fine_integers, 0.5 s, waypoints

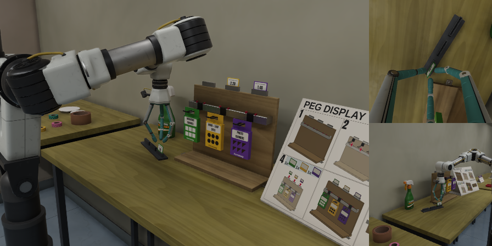R 518 -6 76, 0 0 -100, 97 -25 0, 25, tips 0 -19 199, 16 10 200, -16 10 200. Base. Camera -191 -973 485, 63 73 -27, 76 -65 1
51793,-582,7648,-24827,-19196,43,2472,0,-1891,19942,1601,955,19986,-1611,953,19957,0,0,0

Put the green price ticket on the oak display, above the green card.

52443,-948,7061,-24900,-19077,49,2484,0,-1854,19938,1612,952,19981,-1624,950,19952,-15,-11,0
